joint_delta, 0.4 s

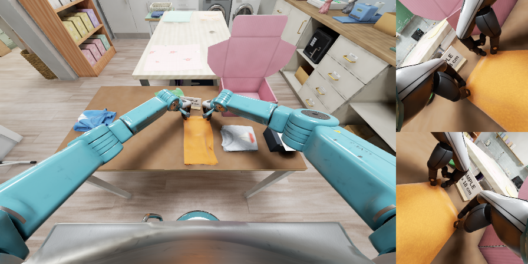R joints 72 12 -87 56 50 -41 34, 631 -50 817, 1 0 -100, 92 39 1, 2, tips 15 35 125, 16 60 126, 6 43 75. L joints 61 10 -61 55 38 -49 19, 636 62 816, 0 -1 -100, -92 39 -1, 4, tips 15 -34 124, 15 -61 125, 7 -44 74. Torso joints 318. Base. Head 0 54. Camera 136 0 1364, 58 0 -81, 0 -100 0

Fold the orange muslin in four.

R495511499520489497512498t500511499i501490499m500500500 L492510499517495494508496t500494500i501508500m500500500 B500500500
